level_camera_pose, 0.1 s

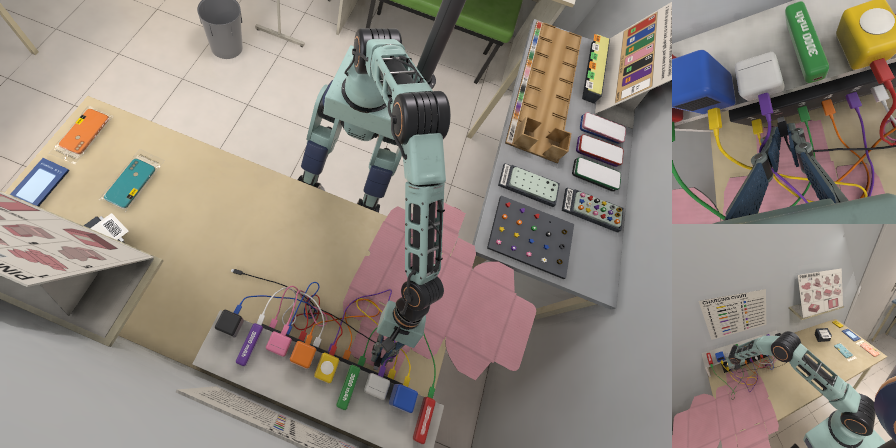R 220 1030 57, -14 90 -42, -93 2 37, 15. Base. Camera 1105, 9 92 38, 100 -10 0
R555758264486590458407502537015 B500500500

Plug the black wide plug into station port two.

R555758264486590458407503537000
